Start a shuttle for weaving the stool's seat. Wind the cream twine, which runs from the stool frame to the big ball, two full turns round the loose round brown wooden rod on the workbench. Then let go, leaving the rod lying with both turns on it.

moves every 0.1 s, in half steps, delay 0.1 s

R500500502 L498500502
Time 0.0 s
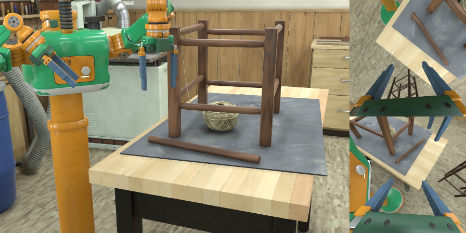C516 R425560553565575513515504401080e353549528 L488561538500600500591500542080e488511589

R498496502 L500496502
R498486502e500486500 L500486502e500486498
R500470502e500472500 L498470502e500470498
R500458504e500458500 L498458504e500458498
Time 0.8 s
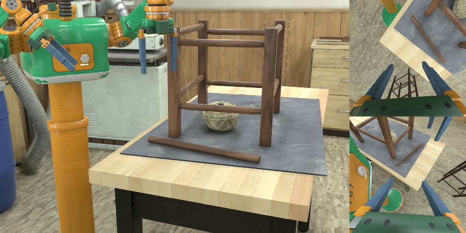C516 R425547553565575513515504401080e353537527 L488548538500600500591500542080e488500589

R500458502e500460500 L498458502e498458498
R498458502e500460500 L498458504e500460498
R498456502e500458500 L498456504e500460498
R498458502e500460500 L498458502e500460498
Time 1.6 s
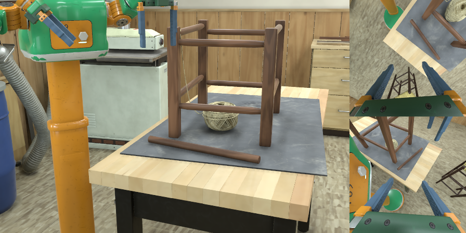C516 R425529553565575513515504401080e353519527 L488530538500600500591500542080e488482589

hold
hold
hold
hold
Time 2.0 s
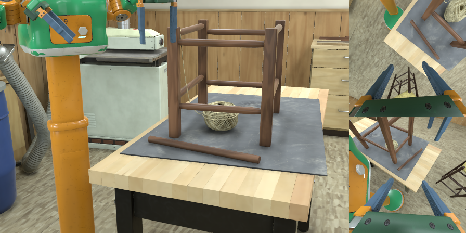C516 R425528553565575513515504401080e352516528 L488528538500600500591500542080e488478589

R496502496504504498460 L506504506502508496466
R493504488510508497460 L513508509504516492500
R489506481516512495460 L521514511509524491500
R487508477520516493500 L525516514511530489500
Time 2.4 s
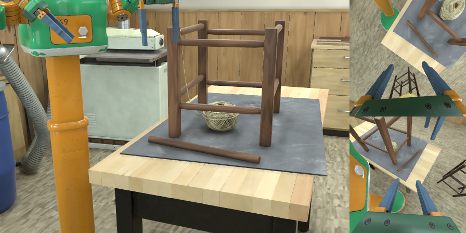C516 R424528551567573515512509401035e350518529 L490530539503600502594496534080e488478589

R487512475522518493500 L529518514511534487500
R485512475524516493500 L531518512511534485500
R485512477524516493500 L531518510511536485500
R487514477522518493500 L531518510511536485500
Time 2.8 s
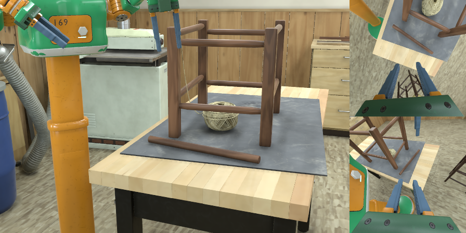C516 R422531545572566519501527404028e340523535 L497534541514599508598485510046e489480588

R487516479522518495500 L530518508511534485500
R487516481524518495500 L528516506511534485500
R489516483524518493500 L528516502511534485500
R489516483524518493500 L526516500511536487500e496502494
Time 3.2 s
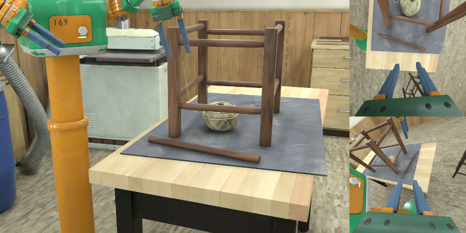C516 R419534541578559521491544411028e333525542 L503538542527596512595475483046e490482587

R489516485524518493500 L522516497511536487500
R489518489524520493500 L520514495511534485500
R490520493524520493500 L518514493511534485500
R490520495524518493500 L515514491509534487500
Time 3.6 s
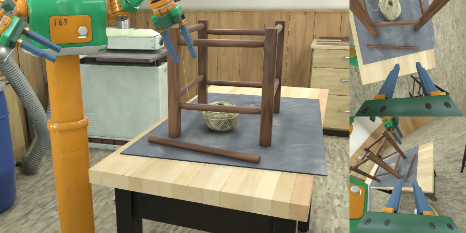C516 R417538537584551520482560422028e328527549 L508541541540591511584469457046e489483586

R492520496524518493500 L513514489509536487500
R494520498526518494500 L511514485511536487500e501516490
R492522500526518494500 L511512483511534487500
R492522500524518495500 L511512479511534487500
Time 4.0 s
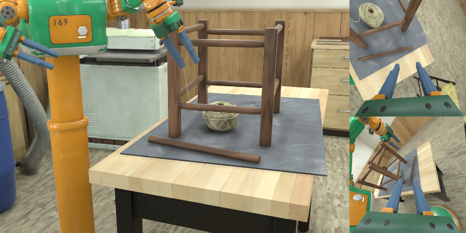C516 R415543536589542517475577441028e325533558 L511544537552585506564465432046e489486584

R492522502524518495500 L511512477511536487500
R494522502524518493500 L514510475509536487500e501518490
R494524504524518493500 L514510475509534487500
R494524504524516495500 L514510473509534485500
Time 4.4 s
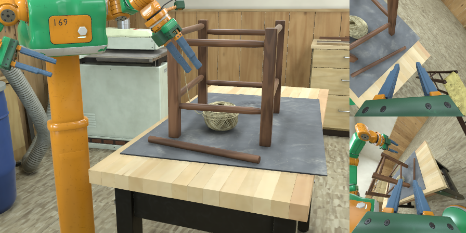C516 R414548536593535512473586457028e325537564 L514547532560580500544466417046e488488582

R494522506524516495500 L512508471511536485500
R494522506524516493500 L512508469511536487500
R494524508522516493500 L512506467509536487500e502518494
R494524508522516495500 L510506467509536487500e502518494
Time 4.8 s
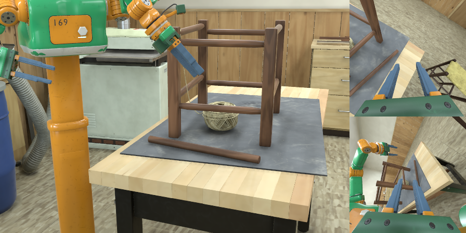C516 R412553537595529507473593477028e325540573 L517548525567574490518471406046e488490580

R493524510522516495500 L510506467509534487500e500516494
R493522510522514495500 L510506469509532489500
R496518508518512495500 L508504474507526490500
R498514508512508497500 L505502482504518492500
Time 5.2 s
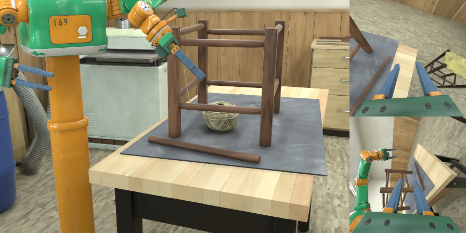C516 R411558538597525500475597496028e326542581 L519550518570569479493478403046e488494579

R498508506506504498500 L503500490502510496500
L500500498500504498500
hold
R500500504500500502500
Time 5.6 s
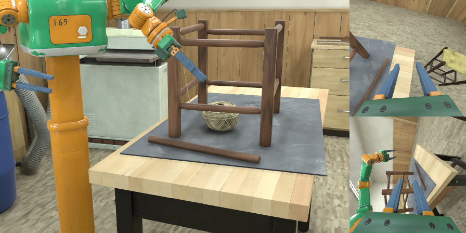C516 R411559539597524498476597500028e327542584 L519550516570567476486480403046e487494578

hold
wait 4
L500498504
hold
hold
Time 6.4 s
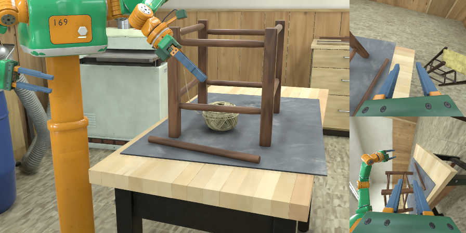C516 R411559539597524498476597500028e327542584 L519550516570567476486480403046e488494578

L500500504
hold
Le506512502
L498500502500502500500e514528505
Le518544505
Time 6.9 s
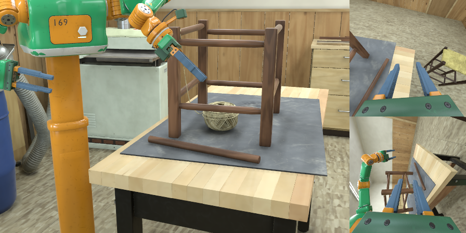C516 R411559539597524498476597500028e327542584 L519550516570567476486480403046e488495578

L500498500e516552507
Le510556503
Re500502500 L500498502498500498500e506554502
L500498502e500554502
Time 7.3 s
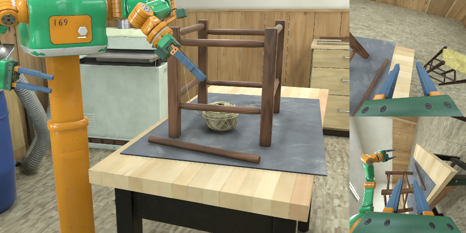C516 R411559539597524498476597500028e327542584 L519550516570568476486480403046e491505580

L500498500e494552500
Le490550499
L498498500e484550497
L500498500498500498500e480548495
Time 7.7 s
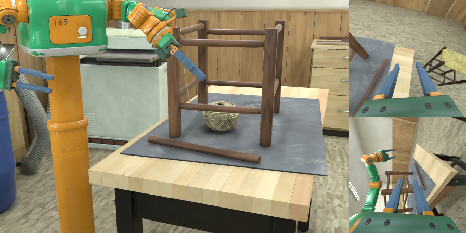C516 R411559539597524498476597500028e327542584 L519550516570568476486480403046e491516580

L500498502e474548492
Le470546492
L500498500e466542494
L500496500498500498500e461538490
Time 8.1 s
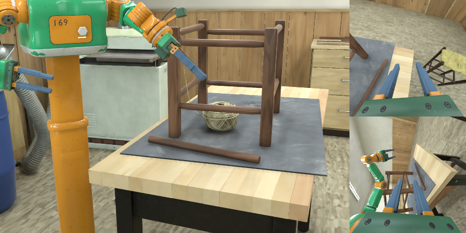C516 R411559539597524498476597500028e327542584 L519550516569568476486480403046e486526579

Le457534487
Le453530487
Le463520490
L500498502
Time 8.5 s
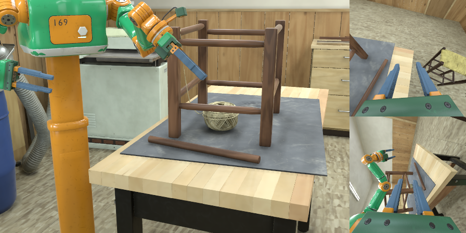C516 R411559539597524498476597500028e327542584 L519550516569568476486480403046e477533576

hold
hold
hold
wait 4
L487520513500500506500
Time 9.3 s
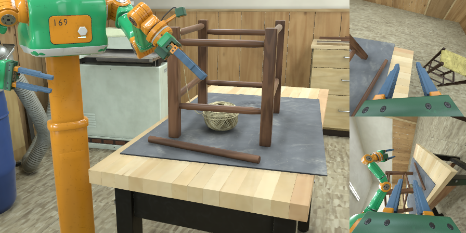C516 R411559539597524498476597500028e327542584 L519550516570567476486480403046e475534576

L474542524501498512500
L464564538503498518500
L457580549505500522500
L456584557505502524500
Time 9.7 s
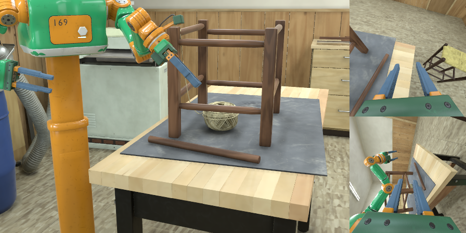C516 R411559539597524498476597500028e327542584 L514558520565573477488479403046e474539579

L458586564507502524500
L462586568509502523500
L464586572511504519500
L467580574513510517500e486540567
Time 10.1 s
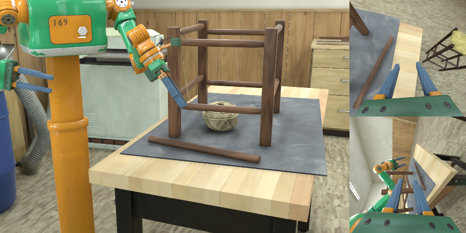C516 R411559539597524498476597500028e327542584 L506576532552583478489481402046e472551591

L473578579513518515500
L479576583515524511500
L487572585516526507500
L497566580512528499500
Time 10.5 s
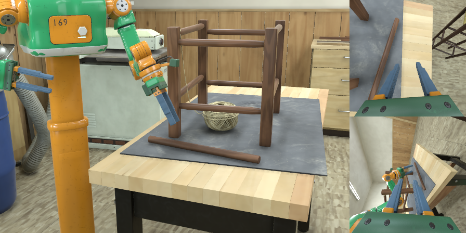C516 R411559539597524498476597500028e327542584 L500592548541589480479488403046e470558608

L506558570509528491500
L513542557507522484500
L515530545507518480500
L516522533505514480500e496492540
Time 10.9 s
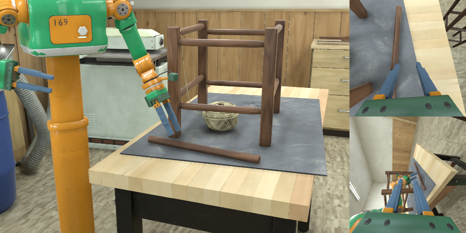C516 R411559539597524498476597500028e327542583 L501604563543588478461496408046e471558627

L516518527503512480500
R500500502 L517512523503510482500
L513510519503508486500
L507506510
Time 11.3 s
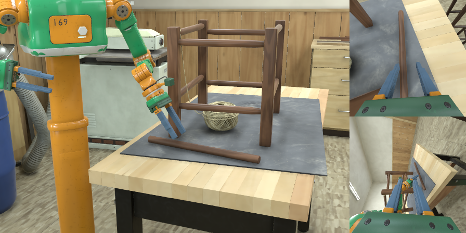C516 R411559539597524498476597500028e327542584 L504608569553581476452505412046e471556635

L502502504500502498500
hold
hold
hold
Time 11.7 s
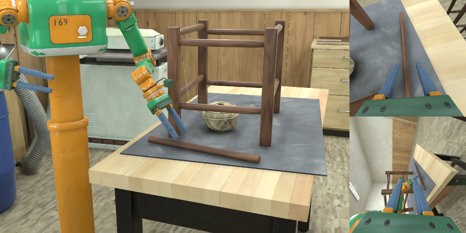C516 R411559539597524498476597500028e327542584 L505609570555580475450507414046e471555636

hold
hold
L500500500
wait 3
L508516500
L516532503498498502500
L518536503
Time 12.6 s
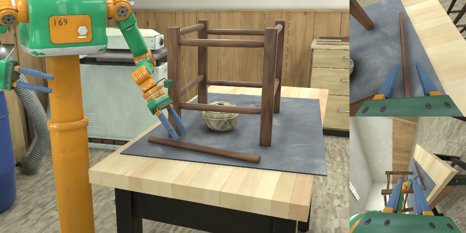C516 R411559539597524498476597500028e327542584 L506610570555580475450507414046e471556636

L518534503
L516530503
L512526503498500500500
L506514502
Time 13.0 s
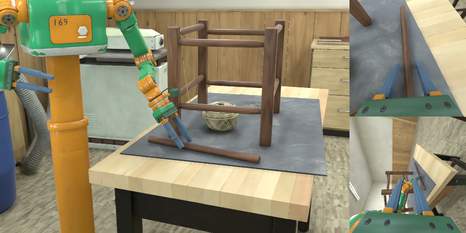C516 R411559539597524498476597500028e327542584 L510617571554580475451506413046e472556634

hold
L500500502
hold
L500500500500500500460
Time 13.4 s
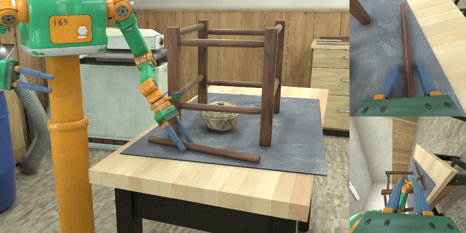C516 R411559539597524498476597500028e327542584 L511619571555580474451505413046e472556634

L500500500500500500460
L500500502500500500466
hold
hold
hold
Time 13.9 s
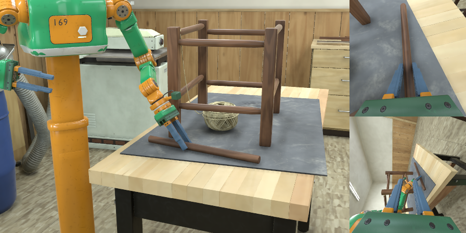C516 R411559539597524498476597500028e327542584 L511619571555580474451505413024e472556634

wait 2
L498496500
L493478492
L487456481
L484432467496498500500
L483418457492492500500e496512470
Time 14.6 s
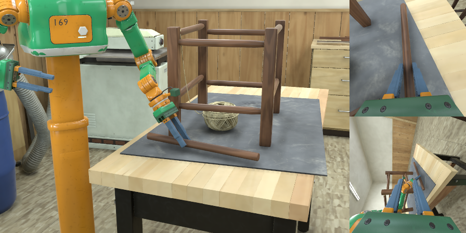C516 R411559539597524498476597500028e327542584 L510615569554580475451505413024e472556634

L487428457486482501500e484518459
L492444461482472501500
L496458468480468501500
L498466474478468501500
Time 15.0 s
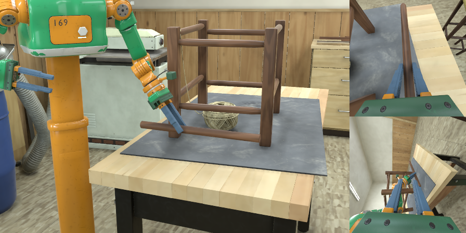C516 R411559539597524498476597500028e327542584 L507600560556579475463498407024e470559626

L499470478478468501500
L499472480478468501500
L499476482480468501500
L499478484480468501500
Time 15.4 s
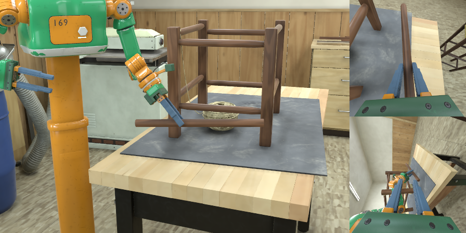C516 R411559539597524498476597500028e327542584 L506593554562575478489481402024e464561616

L501476486478468501500
L501476486478468501500
L503476488478468499500
L505474488480468499500
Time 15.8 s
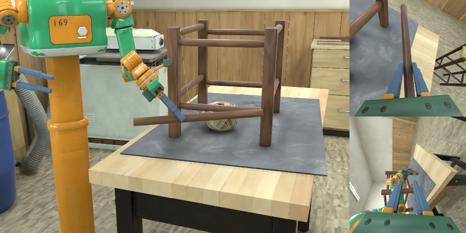C516 R411559539597524498476597500028e327542584 L506589551566573483511468406024e461561610

L507472490480468499500
L510470493478468497500
L516470497478468495500
L522472501480468495500
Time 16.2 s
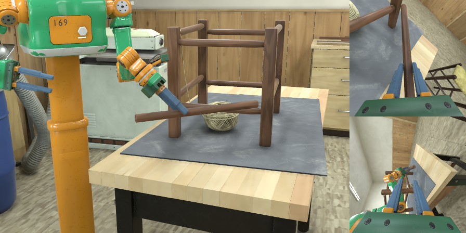C516 R411559539597524498476597500028e327542584 L508584549571570489532455417024e458560603

L526474504480468495500
L530476506480468495500
L534476508480468495500
L535476510480468495500
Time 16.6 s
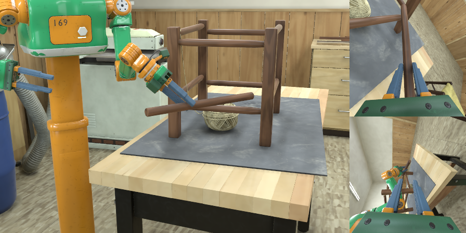C516 R411559539597524498476597500028e327542584 L513578549575566497549442434024e458558597

L535478512480468493500
L537478512480468493500
L537476514480468493500
L535476514480468493500
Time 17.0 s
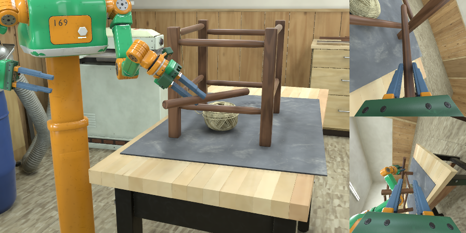C516 R411559539597524498476597500028e327542584 L521574551577564507560432457024e460556592

L535476516481468491500
L533476516483468491500
L529474516483468491500
L525474516480468493500
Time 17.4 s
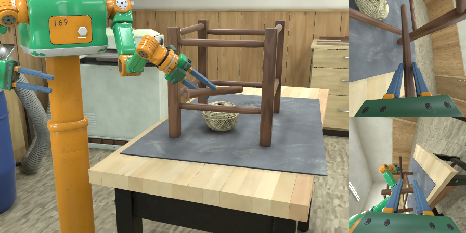C516 R411559539597524498476597500028e327542584 L528569554577561517563425482024e463552587

L521472515481468491500
L519472515483468491500
L515474515484470493500
L513476517482470493500
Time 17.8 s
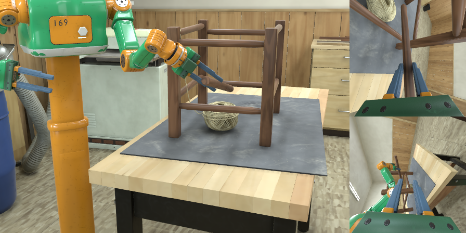C516 R411559539597524498476597500028e327542584 L533564557575560528560420508024e466547582

L511478515482472493500
L511478515484472495500
L509478515486472495500
L507478516486474495500
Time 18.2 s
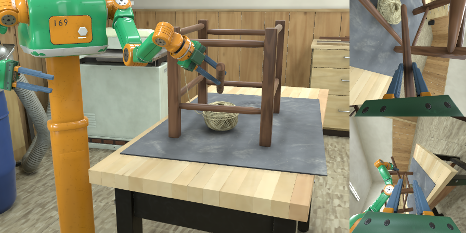C516 R411559539597524498476597500028e327542584 L535559559571561537553420530024e469542578

L507480514486476495500
L507480514486476495500e505470482
L505480516486476495500e503472482
L503482514486476497500e503472484
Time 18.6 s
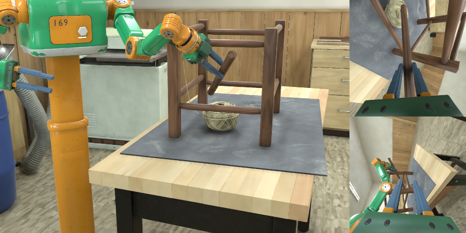C516 R411559539597524498476597500028e327542584 L537555562565563544542423547024e471536575

L501484514488478497500e505472484
L501484512488478497500
L501484514488478495500
L501484514488480497500
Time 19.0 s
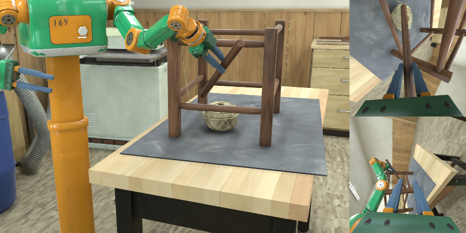C516 R411559539597524498476597500028e327542584 L538551564558566548532427561024e472530572

L499486512490484497500e505478490
L497490510492488500500e500482492
L498494506496492500500e500488498
hold
